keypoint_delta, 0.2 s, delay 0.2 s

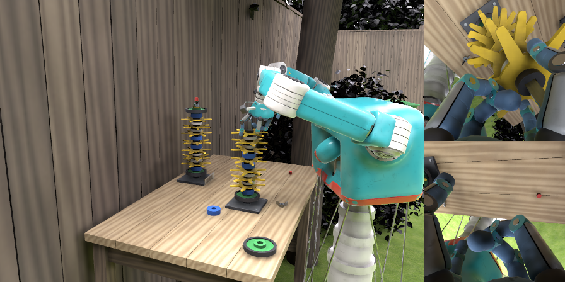R 274 255 1623, -11 97 -22, 94 17 29, 32, tips 0 -63 123, -12 0 103, 0 -18 79, -61 0 123. L 163 266 1253, -12 98 17, -98 -15 14, 23, tips 0 54 124, -11 0 103, 0 17 78, -52 0 125. Base. Camera 543, 0 22 97, 100 -1 0

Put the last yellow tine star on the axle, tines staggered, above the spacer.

R500500500495499499504501501i499500499m500500501r501500500 L500502499495500501504501500t500508500i500500500m500499501r494500500
